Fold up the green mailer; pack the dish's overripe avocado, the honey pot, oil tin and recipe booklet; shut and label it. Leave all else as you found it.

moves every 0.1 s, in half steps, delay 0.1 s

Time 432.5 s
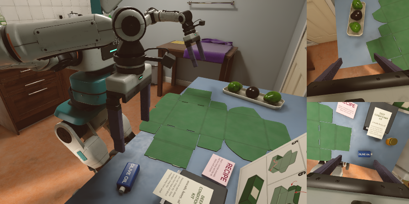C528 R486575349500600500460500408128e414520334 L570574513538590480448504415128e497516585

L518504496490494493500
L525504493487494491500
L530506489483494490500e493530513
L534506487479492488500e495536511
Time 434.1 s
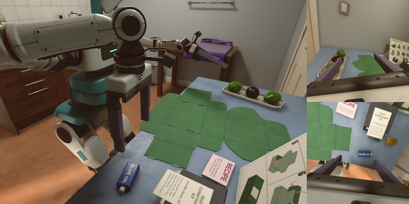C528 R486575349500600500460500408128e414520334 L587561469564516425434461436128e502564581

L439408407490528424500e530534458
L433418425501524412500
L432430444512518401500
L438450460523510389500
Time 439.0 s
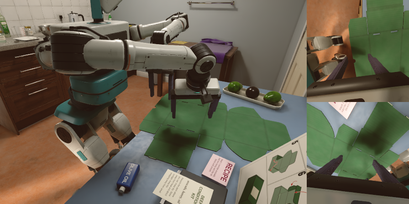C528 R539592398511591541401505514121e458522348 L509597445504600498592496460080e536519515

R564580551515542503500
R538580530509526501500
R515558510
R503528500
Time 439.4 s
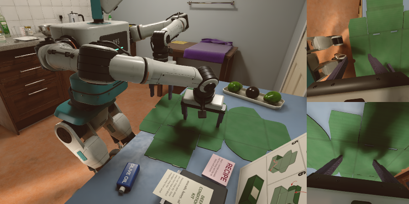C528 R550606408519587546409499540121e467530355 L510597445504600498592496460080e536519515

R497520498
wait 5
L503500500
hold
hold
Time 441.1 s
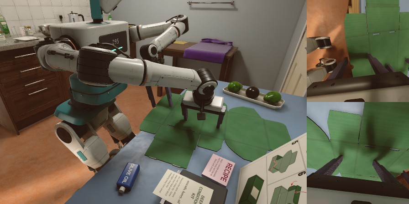C528 R551607408521586546409500541121e468531355 L512609444525596489588472462080e536522511

L519490494
L511478495
R496532502 L508466496
L508458496
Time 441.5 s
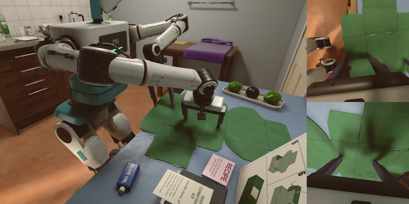C528 R551607408521586546409500541121e468531355 L514607444525596490588473461080e536521512

L509454494
L516452492
L525452489
L535452486
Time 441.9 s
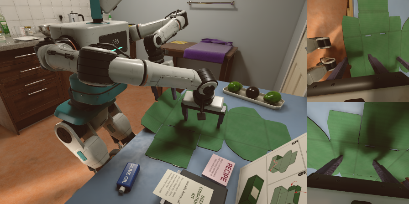C528 R551607408521586546409500541121e468531355 L516597443525596489588473461080e535517514

L543456482498500499500
L551464477498500496500
L557478475495500489500e496488502
L560492474492500484500e497490500
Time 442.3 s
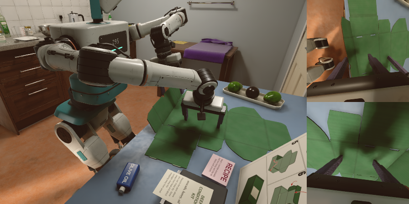C528 R551607408521586546409500541121e468531355 L524589439526596489588472461080e534513516

L560500474492500484500
L559504476494500488500
L556514476
L551522480
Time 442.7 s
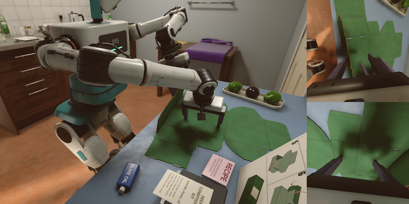C528 R551607408521586546409500541121e468531355 L536588434535593485585462463080e534513515

L538524485500500500500
L521518491502500501500
L499504502504500505500
L476492512503500510500
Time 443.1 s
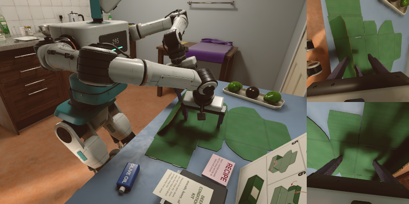C528 R551607408521586546409500541121e468531355 L542591432534593485585463463080e535516514

L460488518505500511500
L453494521506500512500
L453502521506500512500
L460508518505500511500
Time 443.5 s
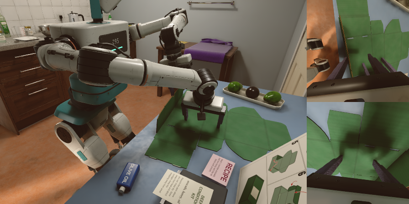C528 R551607408521586546409500541121e468531355 L532589436526596489588472461080e534515515

L477508511503500507500
hold
hold
hold
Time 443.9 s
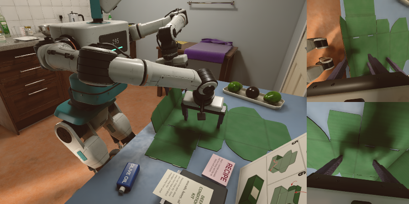C528 R551607408521586546409500541121e468531355 L528590438522597490589476461080e535515515

hold
hold
L504504498
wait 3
L503480517501500506488
L504460540503500510474
L499458570507500510500
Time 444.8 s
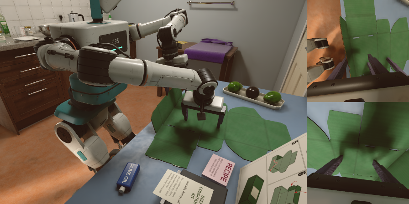C528 R551607408521586546409500541121e468531355 L528589439521597491589477461080e535515517

L490470593511500508464e489484573
L483490606513500507500e486490578
L479508611515498506481e487502579
L480516614516498504500e484508577
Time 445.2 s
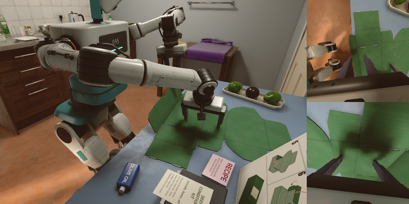C528 R551607408521586546409500541121e468531355 L526582457515599497590485460044e532512533

L482522608515498503496e482514573
L496550578513498499500e492524549
L512578545511498495500e505532513
L521586515507498493500e514532488
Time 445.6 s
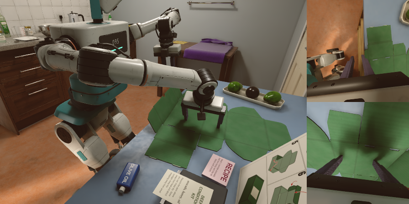C528 R551607408521586546409500541121e468531355 L522588479514599506591489460029e529516548

L527576497506498492516
L535544486501500491500
L541516480497500493530
L545512478495500497500
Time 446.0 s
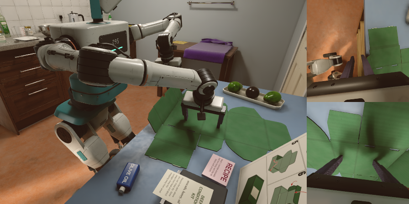C528 R551607408521586546409500541121e468531355 L527601480521597510590485460029e532521544

L541518480497500500520
L536520477497502505500
L531518471497502508500
L518512458495504511500
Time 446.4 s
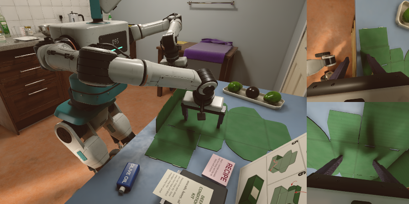C528 R551607408521586546409500541121e468531355 L536601475524597504590479461070e532522545

L509500447490504510492
R495532504 L496502433486506509500
L486504433487504508466e509500467
L478502442491502506500
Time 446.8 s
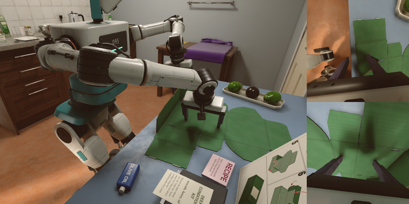C528 R551607408521586546409500541121e468531355 L538602465518598497590482461069e534524540

L475500445498502503461
L475500453
L478496462497500500484
L485494472496500499500
